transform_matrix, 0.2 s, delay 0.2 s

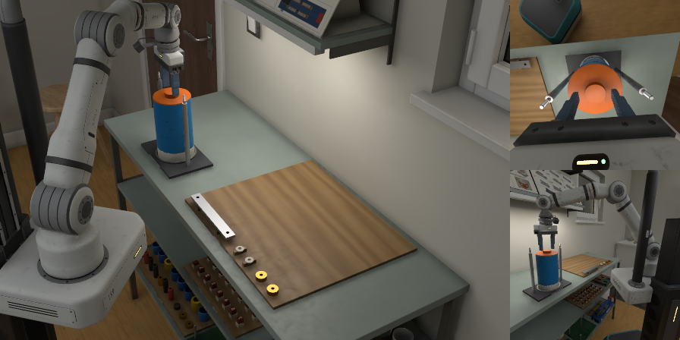R 85 621 248, -1 1 -100, -70 71 1, 60. Base. Camera 764 -1030 1099, -20 81 -54, 97 25 0
matrix: -0.713 -0.701 -0.008 0.085 -0.701 0.713 0.008 0.621 0.000 0.012 -1.000 0.248; gripper: 0.060
base: 0.000 0.000 0.000

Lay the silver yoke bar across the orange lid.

matrix: -0.706 -0.708 -0.008 0.096 -0.708 0.706 0.009 0.554 0.000 0.012 -1.000 0.266; gripper: 0.042
